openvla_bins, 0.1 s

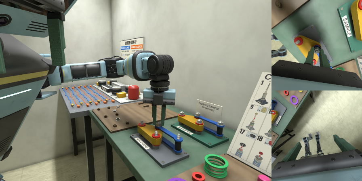R -139 -42 222, 1 98 22, -10 22 -97, 110. L 85 115 605, 1 98 22, 97 5 -23, 18. Base. Camera 317, -1 -98 -22

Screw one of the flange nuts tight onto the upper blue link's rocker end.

128 128 128 128 128 128 255 128 128 128 127 171 138 31 128 128 128
